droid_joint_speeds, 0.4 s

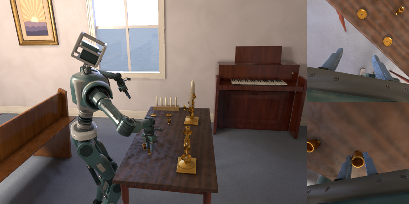R joints 42 66 -73 115 -119 73 29, 346 -297 67, 0 0 -100, 37 -93 0, 29. L joints 77 96 -87 130 -111 61 39, 379 388 237, 41 -1 -91, -1 -100 1, 73. Torso joints 436. Base. Camera -88 -1654 930, 31 89 -34, 94 -34 -3

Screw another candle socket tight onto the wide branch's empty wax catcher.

[0.19, 0.51, 0.18, -0.05, 0.51, 0.05, -1.17, 1.00, 0.00, 0.00, 0.00, 0.00, 0.00, 0.00, 0.00, 0.33, 0.000, 0.000, 0.000, 0.000]
